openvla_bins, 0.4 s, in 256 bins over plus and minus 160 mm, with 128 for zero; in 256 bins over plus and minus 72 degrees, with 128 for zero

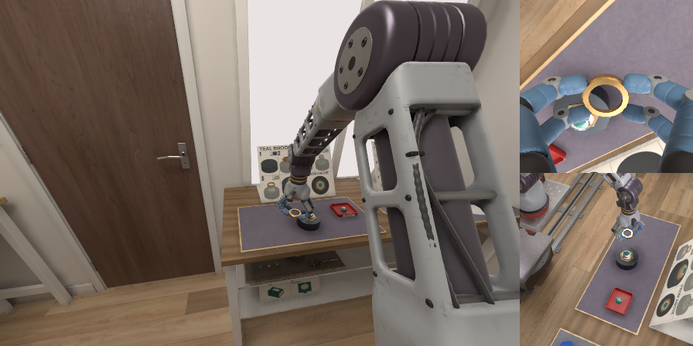R 138 165 686, 0 90 43, -89 -20 42, 34, tips 18 -26 130, 18 24 130, -18 25 130, -18 -26 130. Camera 1332, 0 -90 -43

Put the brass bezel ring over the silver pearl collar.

150 121 140 128 66 99 40 128 128 128 128 128 128 128 128 128 128 128 128
